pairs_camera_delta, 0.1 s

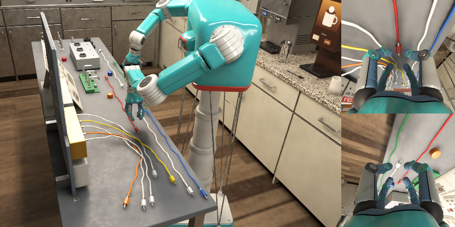R -228 -243 1800, -24 73 64, -97 -18 -15, 37, tips 0 -25 123, 26 0 123, 0 25 123, -25 0 123. L -168 16 1499, 3 95 31, 40 -30 87, 37, tips 0 25 123, 26 0 123, 0 -25 123, -25 0 123. Base. Camera 881, 6 -85 -52

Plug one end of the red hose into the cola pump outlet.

R: position x=+1 y=+0 z=+1 grip=+1 thumb thumb_x=+0 thumb_y=+0 thumb_z=+1 index index_x=+0 index_y=+0 index_z=+0 middle middle_x=+0 middle_y=+0 middle_z=+0 ring ring_x=+0 ring_y=+0 ring_z=+0 | L: position x=+0 y=+6 z=+4 rotation rx=+0.0 ry=-0.4 rz=-0.3 grip=-1 index index_x=+0 index_y=+0 index_z=+0 middle middle_x=+0 middle_y=-1 middle_z=+0 ring ring_x=+0 ring_y=+0 ring_z=+0 | base forward=+0 left=+0 turn_left=+0.0
